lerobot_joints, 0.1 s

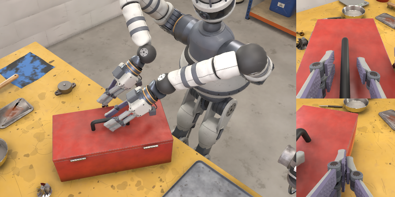R joints 150 11 50 115 -106 -65 118, 479 -90 167, 75 -19 -63, -25 -97 -1, 0. L joints 148 18 42 111 45 26 -79, 519 11 172, 73 -41 -55, -49 -87 -1, 40. Torso joints 432. Camera 898 638 993, -47 -53 -71, -75 66 -1
{"right_j1.pos": 149.9, "right_j2.pos": 11.4, "right_j3.pos": 50.4, "right_j4.pos": 114.9, "right_j5.pos": -105.7, "right_j6.pos": -65.2, "right_j7.pos": 117.7, "right_grip.pos": 0, "left_j1.pos": 147.7, "left_j2.pos": 18.4, "left_j3.pos": 42.4, "left_j4.pos": 111.2, "left_j5.pos": 45.4, "left_j6.pos": 25.6, "left_j7.pos": -78.6, "left_grip.pos": 33, "t1.pos": 432.0}

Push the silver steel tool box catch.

{"right_j1.pos": 149.9, "right_j2.pos": 10.8, "right_j3.pos": 50.7, "right_j4.pos": 116.1, "right_j5.pos": -104.9, "right_j6.pos": -65.3, "right_j7.pos": 118.6, "right_grip.pos": 4, "left_j1.pos": 148.6, "left_j2.pos": 18.4, "left_j3.pos": 42.4, "left_j4.pos": 111.4, "left_j5.pos": 45.8, "left_j6.pos": 25.6, "left_j7.pos": -78.8, "left_grip.pos": 33, "t1.pos": 430.3}
